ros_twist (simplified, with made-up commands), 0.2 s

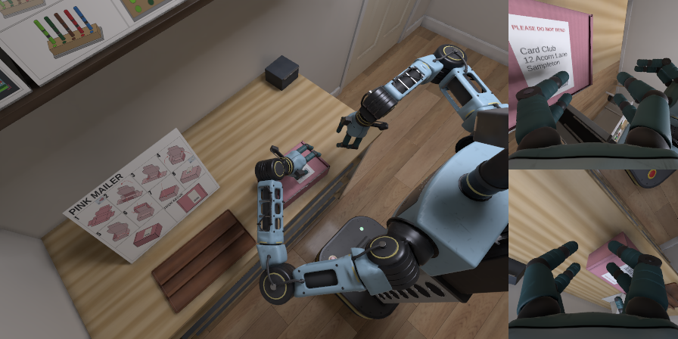R 400 -58 955, 24 7 -97, -65 75 -11, 40, tips 19 -28 131, 19 28 131, -19 28 131, -19 -28 131. L 434 91 938, -5 -76 -65, -5 -64 76, 65, tips 18 40 131, 19 -41 131, -19 -41 131, -19 41 131. Base. Camera 182 485 1774, 38 -25 -89, -67 -73 -8

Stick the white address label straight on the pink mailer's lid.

right_twist: {linear: {x: 0.000, y: 0.000, z: 0.000}, angular: {x: 0.00, y: 0.00, z: 0.00}}
right_gripper: {position: 0.040}
right_thumb: {thumb_x: 0.000, thumb_y: 0.000, thumb_z: 0.000}
right_index: {index_x: 0.000, index_y: 0.000, index_z: 0.000}
right_middle: {middle_x: 0.000, middle_y: 0.000, middle_z: 0.000}
right_ring: {ring_x: 0.000, ring_y: 0.000, ring_z: 0.000}
left_twist: {linear: {x: 0.003, y: 0.003, z: -0.055}, angular: {x: 0.00, y: 0.00, z: 0.00}}
left_gripper: {position: 0.065}
left_thumb: {thumb_x: 0.000, thumb_y: 0.000, thumb_z: 0.000}
left_index: {index_x: 0.000, index_y: 0.000, index_z: 0.000}
left_middle: {middle_x: 0.000, middle_y: 0.000, middle_z: 0.000}
left_ring: {ring_x: 0.000, ring_y: 0.000, ring_z: 0.000}
cmd_vel: {linear: {x: 0.000, y: 0.000}, angular: {z: 0.00}}
